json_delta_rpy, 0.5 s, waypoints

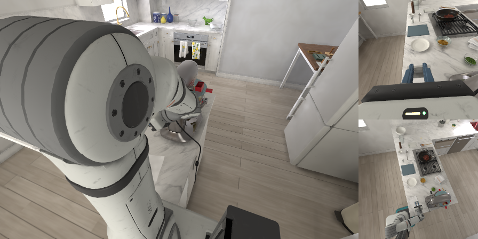R 239 -303 315, 82 -2 -57, -2 -100 0, 23. Base. Head -70 42. Camera -48 72 731, 25 -70 -67, -94 -34 0

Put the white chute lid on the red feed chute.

{"arm": {"position": {"x": -143.7, "y": -42.3, "z": 19.5}, "rotation": {"roll": -0.1, "pitch": -0.2, "yaw": -0.2}, "grip": 0.00}, "base": {"forward": -0.1, "left": 0.0, "turn_left": 0.0}, "head": {"pan": 0.2, "tilt": 0.0}}
